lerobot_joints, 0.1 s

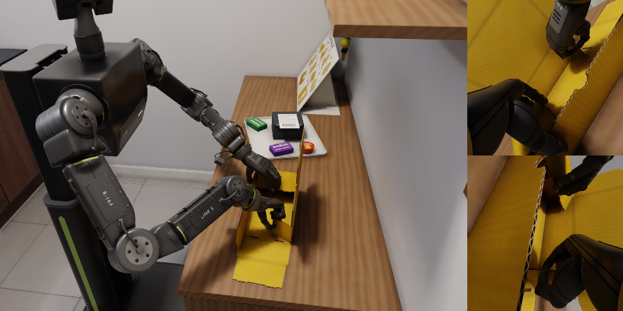R joints 31 30 -57 103 8 -58 1, 538 -86 32, 44 -32 -84, 62 79 2, 0, tips 14 30 91, 16 41 92, 5 38 51, -8 36 47, -18 35 43. L joints 29 33 -58 116 8 -71 40, 482 69 58, 18 7 -98, -91 39 -14, 70, tips 15 -2 105, 17 -77 108, 4 -91 105, -10 -89 102, -24 -87 86. Torso joints 753. Base. Camera 526 -858 801, -12 82 -56, 99 13 -2
{"right_j1.pos": 30.6, "right_j2.pos": 29.7, "right_j3.pos": -56.8, "right_j4.pos": 102.8, "right_j5.pos": 7.8, "right_j6.pos": -57.9, "right_j7.pos": 0.8, "right_grip.pos": 0, "right_thumb_x.pos": 13.8, "right_thumb_y.pos": 30.4, "right_thumb_z.pos": 91.1, "right_index_x.pos": 16.1, "right_index_y.pos": 41.4, "right_index_z.pos": 92.1, "right_middle_x.pos": 5.3, "right_middle_y.pos": 38.1, "right_middle_z.pos": 51.5, "right_ring_x.pos": -8.3, "right_ring_y.pos": 35.7, "right_ring_z.pos": 47.2, "right_little_x.pos": -18.2, "right_little_y.pos": 34.8, "right_little_z.pos": 42.5, "left_j1.pos": 29.4, "left_j2.pos": 32.8, "left_j3.pos": -57.7, "left_j4.pos": 115.6, "left_j5.pos": 8.3, "left_j6.pos": -70.9, "left_j7.pos": 40.2, "left_grip.pos": 87, "left_thumb_x.pos": 14.8, "left_thumb_y.pos": -1.5, "left_thumb_z.pos": 104.7, "left_index_x.pos": 17.2, "left_index_y.pos": -76.7, "left_index_z.pos": 107.5, "left_middle_x.pos": 4.4, "left_middle_y.pos": -91.0, "left_middle_z.pos": 105.0, "left_ring_x.pos": -10.4, "left_ring_y.pos": -89.3, "left_ring_z.pos": 101.9, "left_little_x.pos": -23.6, "left_little_y.pos": -87.5, "left_little_z.pos": 86.0, "t1.pos": 753.2, "forward.pos": 0.0, "left.pos": 0.0, "turn_left.pos": 0.0}

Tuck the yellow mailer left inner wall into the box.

{"right_j1.pos": 30.6, "right_j2.pos": 29.6, "right_j3.pos": -56.9, "right_j4.pos": 102.4, "right_j5.pos": 7.8, "right_j6.pos": -57.8, "right_j7.pos": 0.7, "right_grip.pos": 0, "right_thumb_x.pos": 19.4, "right_thumb_y.pos": 53.8, "right_thumb_z.pos": 74.4, "right_index_x.pos": 22.2, "right_index_y.pos": 20.9, "right_index_z.pos": 71.1, "right_middle_x.pos": 5.3, "right_middle_y.pos": 37.8, "right_middle_z.pos": 52.5, "right_ring_x.pos": -8.5, "right_ring_y.pos": 35.1, "right_ring_z.pos": 47.1, "right_little_x.pos": -17.9, "right_little_y.pos": 34.8, "right_little_z.pos": 42.4, "left_j1.pos": 31.3, "left_j2.pos": 30.1, "left_j3.pos": -58.0, "left_j4.pos": 112.9, "left_j5.pos": 10.8, "left_j6.pos": -77.2, "left_j7.pos": 39.4, "left_grip.pos": 85, "left_thumb_x.pos": 13.8, "left_thumb_y.pos": -3.6, "left_thumb_z.pos": 103.7, "left_index_x.pos": 17.3, "left_index_y.pos": -80.2, "left_index_z.pos": 106.6, "left_middle_x.pos": 4.0, "left_middle_y.pos": -90.3, "left_middle_z.pos": 105.2, "left_ring_x.pos": -10.3, "left_ring_y.pos": -89.5, "left_ring_z.pos": 102.5, "left_little_x.pos": -23.6, "left_little_y.pos": -88.0, "left_little_z.pos": 86.0, "t1.pos": 753.1, "forward.pos": 0.0, "left.pos": 0.0, "turn_left.pos": 0.0}
